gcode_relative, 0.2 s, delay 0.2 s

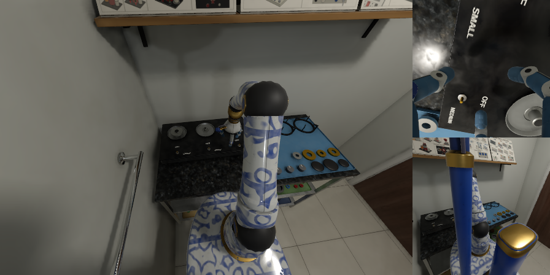R 522 -69 132, 1 0 -100, 97 -23 1, 77, tips 0 -47 146, 41 23 147, -40 23 147. Base. Camera 17 141 761, 64 -9 -76, -13 -99 0

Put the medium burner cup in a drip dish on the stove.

G91 G1 X-21.1 Y-52.5 Z-1.0 A0.0 B0.0 C0.0 S76.7
